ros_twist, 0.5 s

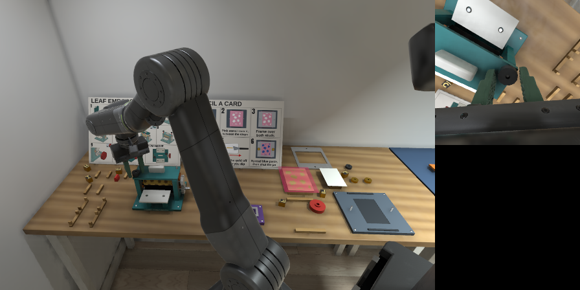R 580 43 141, 0 0 -100, 11 99 0, 34. Base. Camera -102 252 693, 63 -54 -56, -65 -76 0

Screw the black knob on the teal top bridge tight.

twist: {linear: {x: 0.000, y: 0.000, z: 0.000}, angular: {x: 0.00, y: 0.00, z: -0.03}}
gripper: {position: 0.016}
cmd_vel: {linear: {x: 0.000, y: 0.000}, angular: {z: 0.000}}
